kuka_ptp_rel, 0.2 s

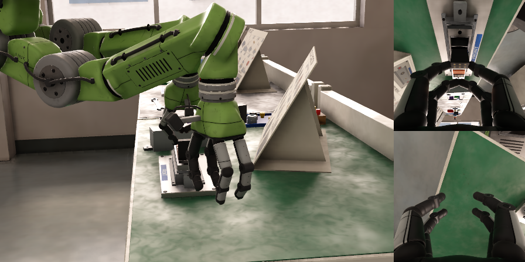R joints 49 -35 92 55 121 147 -25, 316 -471 109, 0 1 -100, -11 99 1, 52, tips 18 -34 147, 18 34 146, -18 34 147, -18 -33 146. L joints -56 11 72 14 41 -150 94, 395 -124 110, 12 42 -90, -95 31 2, 28, tips 19 22 146, 18 -22 146, -18 -6 141, -18 6 141. Torso joints 693. Base. Camera -33 -1210 412, 38 89 -24, 92 -40 -3

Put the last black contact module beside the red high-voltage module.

R: GRIP(51.8)
L: PTP_REL {A1 0.04, A2 0.15, A3 -1.14, A4 0.59, A5 -0.72, A6 0.93, A7 -0.66}
L: GRIP(12.8)
